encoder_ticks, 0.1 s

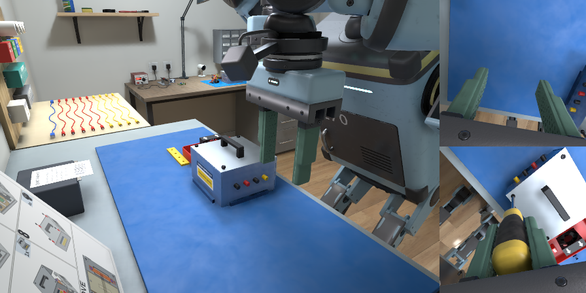R joints 166 9 -102 93 -46 84 14, 405 28 254, 2 3 -100, 90 -44 1, 29. L joints 149 37 -101 87 -68 97 -131, 545 219 199, 0 0 -100, -1 -100 0, 55. Torso joints 351. Base. Camera 773 461 365, -44 -80 -40, -87 49 -1
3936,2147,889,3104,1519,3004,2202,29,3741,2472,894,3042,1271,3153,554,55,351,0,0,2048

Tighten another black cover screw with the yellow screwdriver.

3971,2131,842,3106,1552,2977,2508,0,3740,2471,894,3040,1270,3153,553,55,351,0,0,2048
